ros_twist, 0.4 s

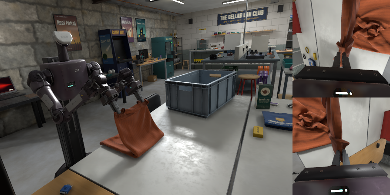R 653 -88 239, 57 0 -82, 82 -1 57, 7. L 655 125 239, 57 -1 -82, -82 1 -57, 7. Base. Camera 1327 -702 589, -58 76 -30, 81 59 -8

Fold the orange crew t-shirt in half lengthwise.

right_twist: {linear: {x: -0.051, y: 0.004, z: -0.049}, angular: {x: 0.00, y: -0.15, z: 0.00}}
right_gripper: {position: 0.006}
left_twist: {linear: {x: -0.053, y: 0.002, z: -0.049}, angular: {x: 0.00, y: -0.15, z: 0.00}}
left_gripper: {position: 0.004}
cmd_vel: {linear: {x: 0.000, y: 0.000}, angular: {z: 0.000}}
